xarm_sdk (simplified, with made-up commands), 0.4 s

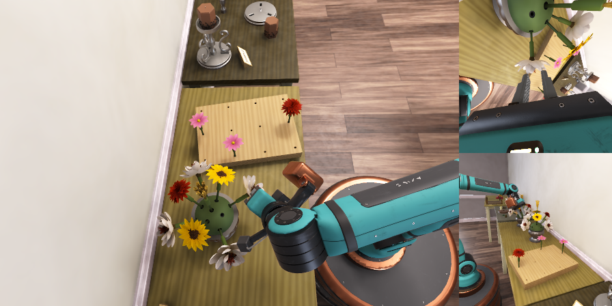R 510 91 242, 36 -50 -79, 79 -28 54, 24. Base. Camera 484 285 888, 18 -42 -89, -97 -22 -9
arm.set_servo_cartesian([510.1, 90.5, 241.9, 145.9, 17.1, 59.0])
arm.set_gripper_position(184)
base.move(0.0, 0.0, 0.0)

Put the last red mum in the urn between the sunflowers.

arm.set_servo_cartesian([481.1, -8.4, 217.1, 149.3, 33.1, 68.2])
base.move(0.1, -0.2, 0.0)
